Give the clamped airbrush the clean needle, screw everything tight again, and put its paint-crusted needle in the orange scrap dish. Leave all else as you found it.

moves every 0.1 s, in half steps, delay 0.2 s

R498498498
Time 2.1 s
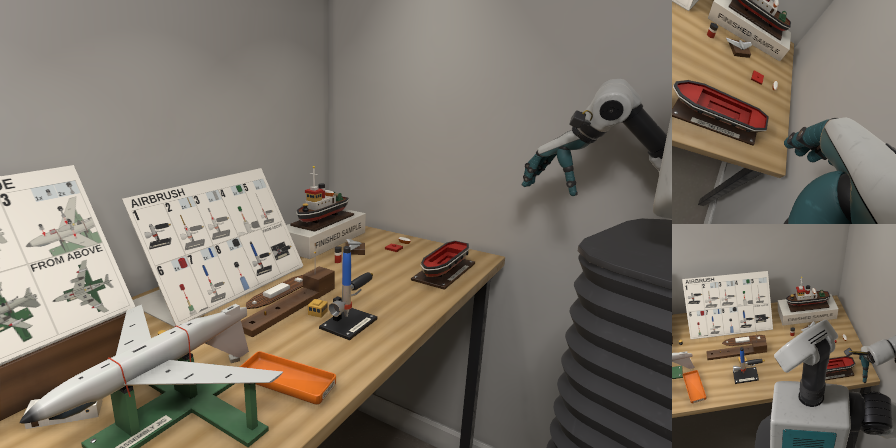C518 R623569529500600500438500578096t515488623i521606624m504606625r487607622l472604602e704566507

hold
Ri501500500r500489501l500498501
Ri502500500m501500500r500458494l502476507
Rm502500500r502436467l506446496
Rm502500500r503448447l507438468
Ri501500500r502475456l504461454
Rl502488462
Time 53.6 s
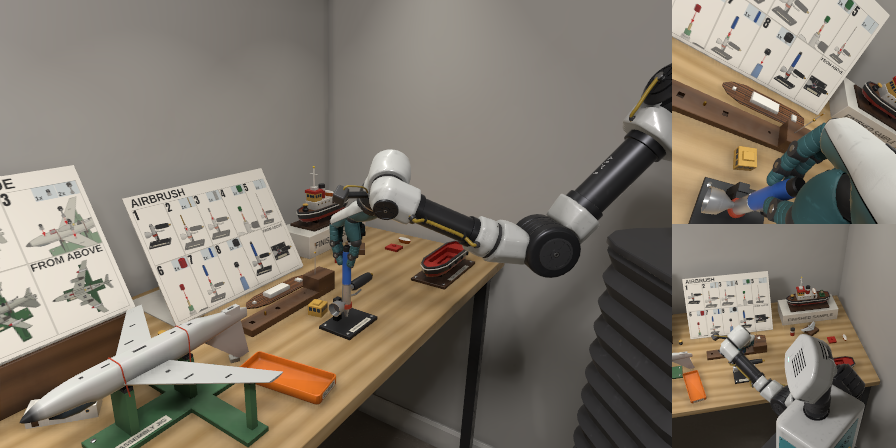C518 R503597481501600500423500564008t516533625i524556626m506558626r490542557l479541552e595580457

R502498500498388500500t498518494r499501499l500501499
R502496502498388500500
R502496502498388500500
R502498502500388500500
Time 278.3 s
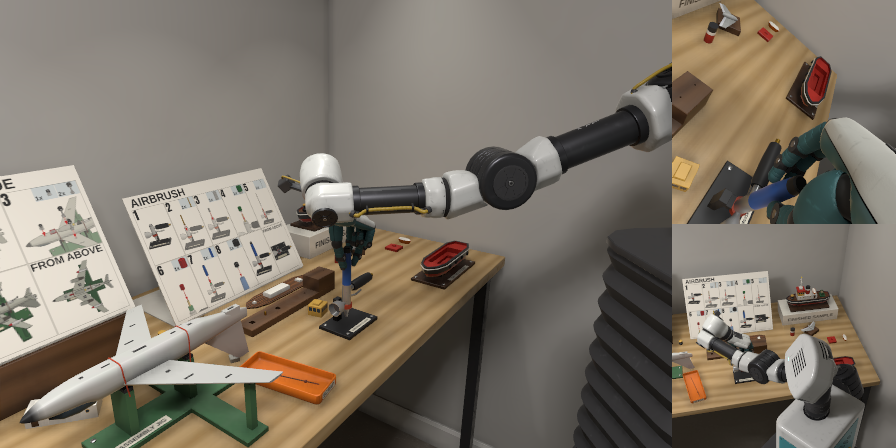C518 R503598481500600500557500582016t512530624i524561625m506562626r490543556l478542551e568546450

R504496497500440500500t501501500m500499500l501498505
R504496499500430500500t501501500l500499504
R502498498500414502500r500500502
R502498498500400502500r500500502
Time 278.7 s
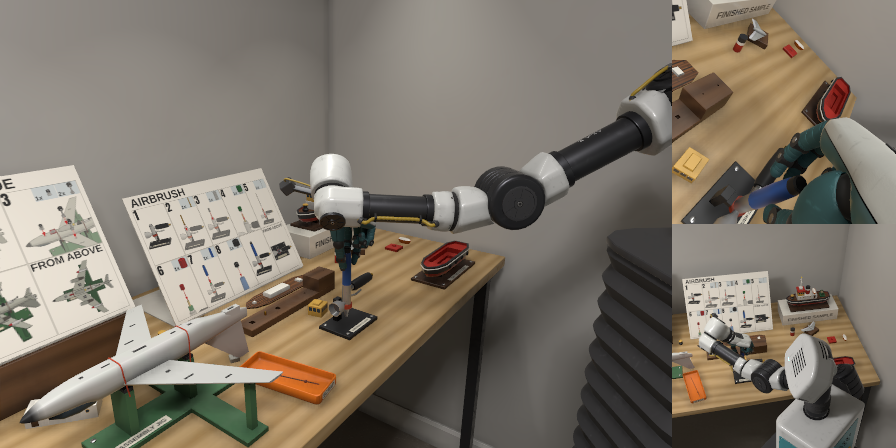C518 R503598481500600499530501595023t514528624i524566625m506566626r490540562l479540556e576561449

R504496499502388500500r500500502l501500501
R504496500502382500500r500500502
R502496500502380502500
R502496498500380502500
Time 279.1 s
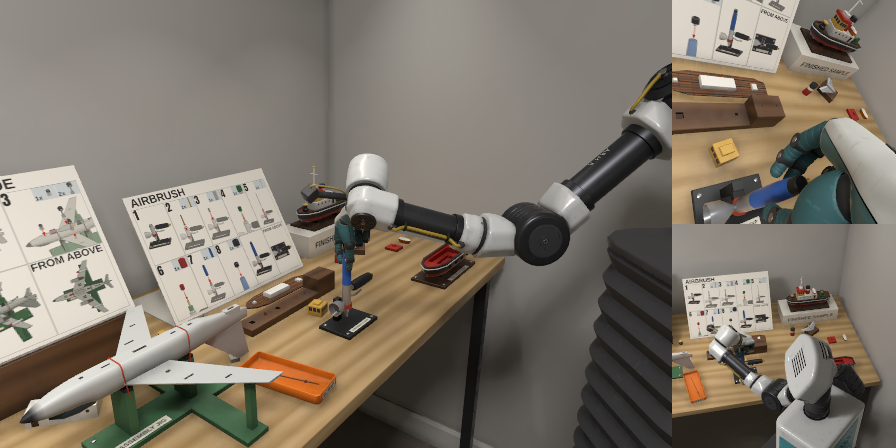C518 R503598481500600499471501596023t515528624i524566625m506566626r490540564l478539559e587573450

R502496498500380500500
R500496498500378500500
R500496498500378500500
R502496496498378500500
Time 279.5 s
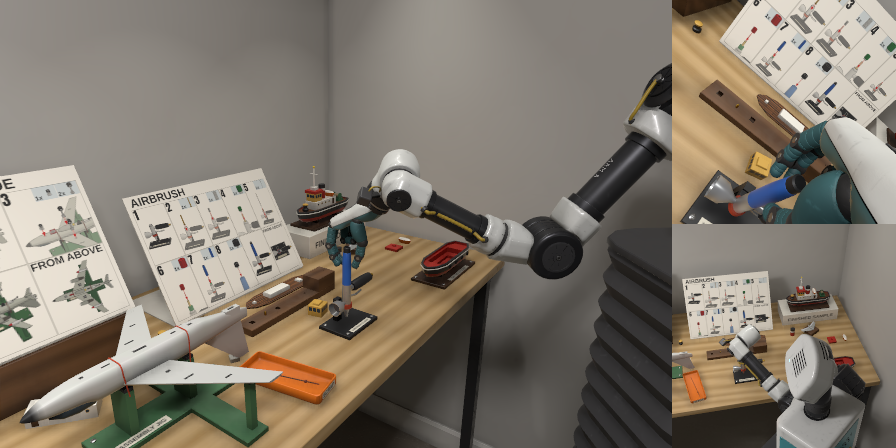C518 R503598481501600500410501543023t515528624i524566625m506566626r490540566l479539559e597582461

R502494496496380500500
R502494498496380500500
R502494500498382500500
R502494498498388500500
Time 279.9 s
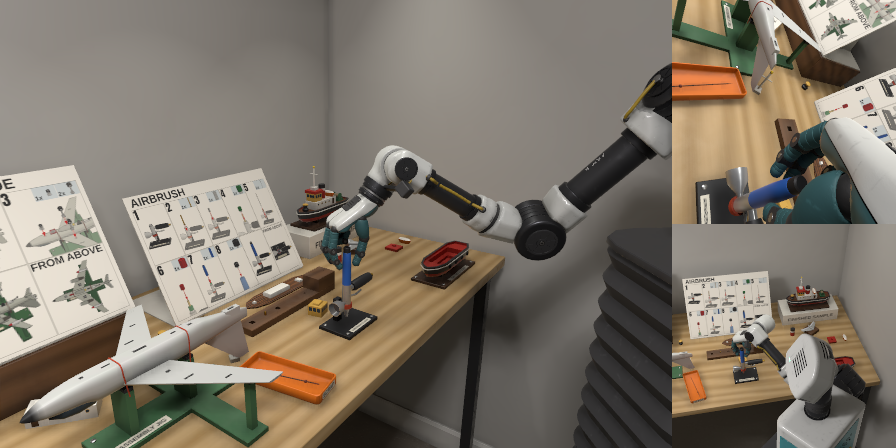C518 R503598481501600501408501462023t515528624i524566625m506566626r490540566l479539559e597578480

R502492496496424500500
R502492496496466500500
hold
hold
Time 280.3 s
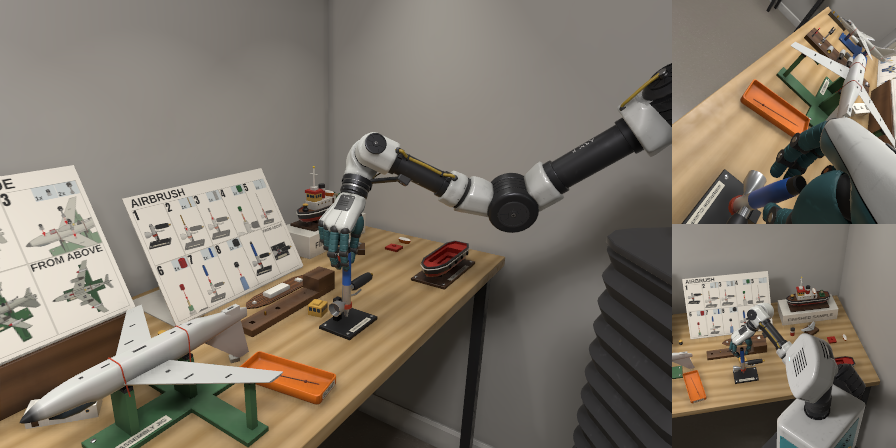C518 R503598481500600500457500410023t515528624i524566625m506566626r490540566l479539559e586565485

hold
Rt500505500i500496500m500494500
hold
Ri500496500m500494499
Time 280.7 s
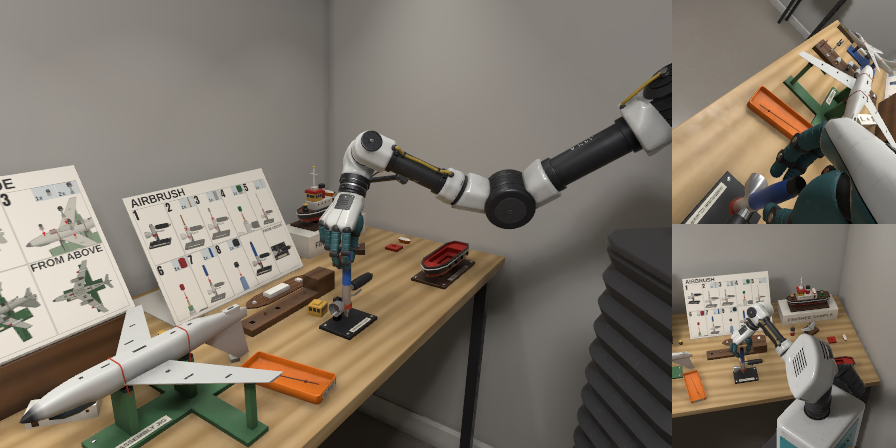C518 R503598481500600500458500409022t515528624i524566625m506565626r490540566l479539559e585565485

R502496498t500504500i500496500m500494499
Rt500499500i500496500m500494500
Ri500496500m500500499
Ri500496500m500501499
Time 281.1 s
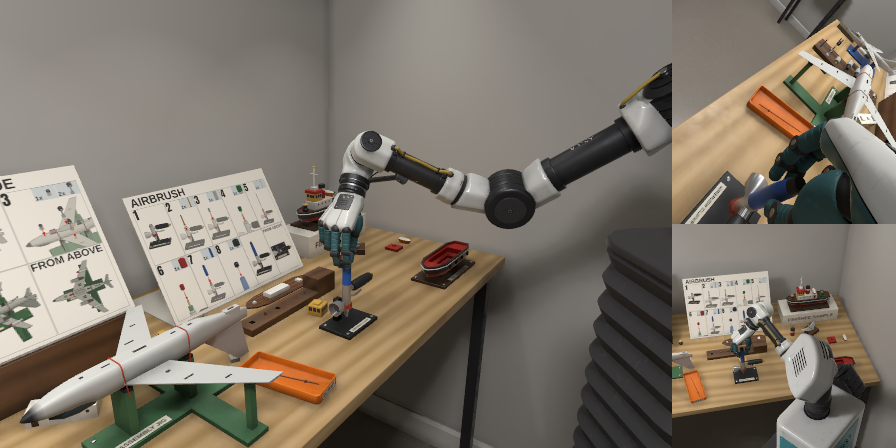C518 R503598481500600500458500409013t515532625i524561625m506559625r490540566l479539559e585565485

Ri500495500
Rt500503499i499499500m500499500
Rt501509498i499498499m500496499r500500499l500500499
Rt501509498r500500497l500500497
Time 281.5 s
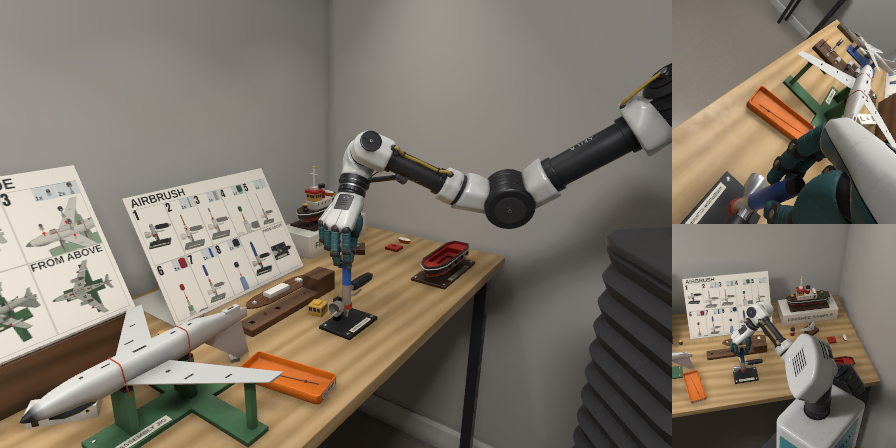C518 R503598481500600500458500409013t515530625i524557626m506560625r490540566l479539559e585565485

Rt501509498i499496498m500496498
R502498498500520500500t501509498i499495498m499495498r500500497
R502498498502560500500t501511497i499494498m499494498r500500497l501501498
R502498498502596500500m499494498l501501498
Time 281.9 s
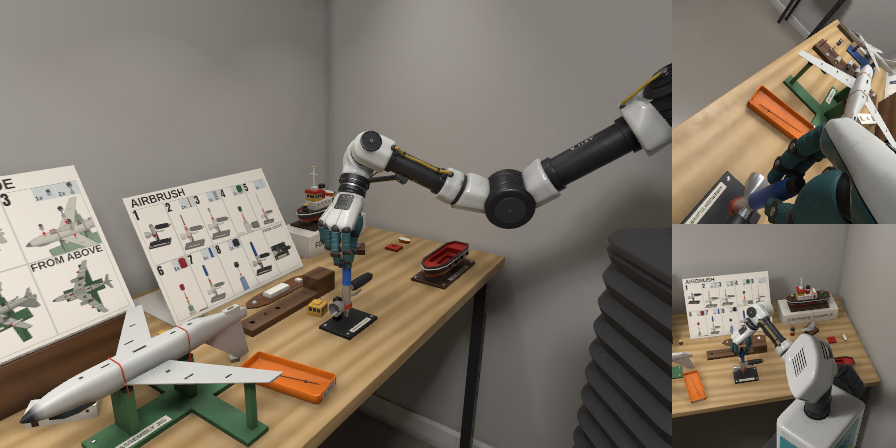C518 R503598481500600500457500410010t515533624i524558625m507559625r490540563l479539557e585565485

R502498498500614500500t502513496i498493498m500493497r500500497l501501498
R500498498500620502500t503514495i498493497m500492496r500500497l500500498
R500498498502620502500t505515495m500490495l500500498
R500498498502622500500t507515495i498493497r499501498l500500498
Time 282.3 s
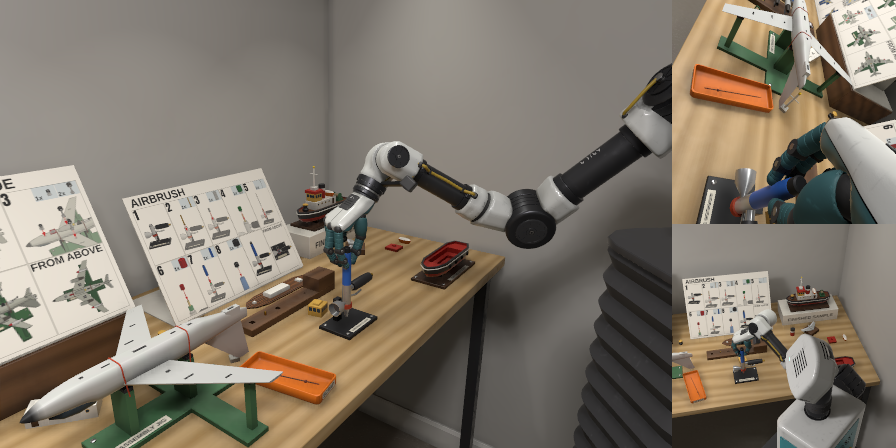C518 R503598481501600500412501453009t512534624i524556625m506559625r491540560l479540554e595575484

R502498500502622500500l500501498
R502496500502620500500t511515496
R502496496502622500500m499492496r500501499l500501499
R503496494500622498500
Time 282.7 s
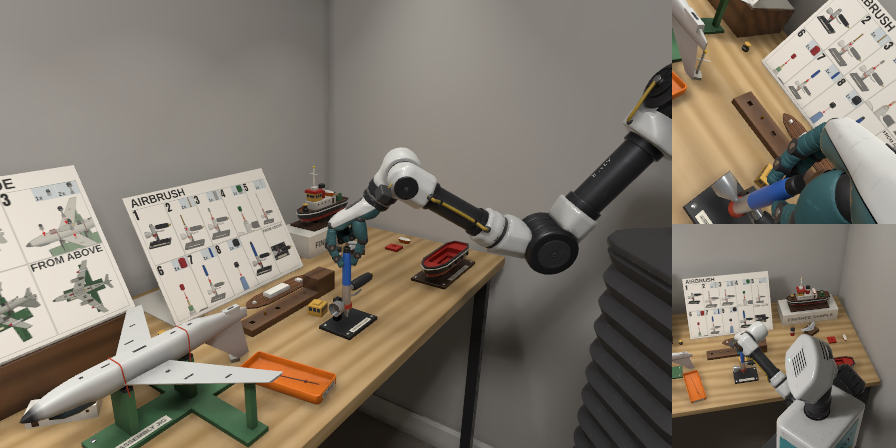C518 R503598481500600499406500533007t509535623i524557625m507557624r490541557l479541552e599582467

R501496492500620498500t512514496i498490497m500497499r500501499
R499496492502618498500t513513496i497489496m500500501r500501499
R497496492502618500500t508511496i498492497m500500501
R495496491502612500500t509513496i498491497m500497499r500501499
